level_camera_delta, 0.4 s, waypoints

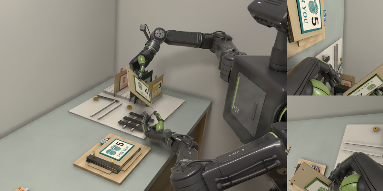R 7 465 1171, 7 48 -88, -81 54 23, 0, tips 15 41 124, 24 53 125, 6 52 125, -10 42 56, -22 42 51. L 69 572 1034, -15 -38 91, 80 -58 -12, 18, tips 15 -30 124, 24 -64 125, 6 -63 126, -10 -40 66, -22 -39 60. Base. Camera 1528, 3 42 90, 100 -7 0

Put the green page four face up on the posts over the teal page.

R504500497496500499500t501516494i498492497m499492496r500499501l501500500 L498498505500500500499t500500500i500500500m500500500l500500500 B500500500
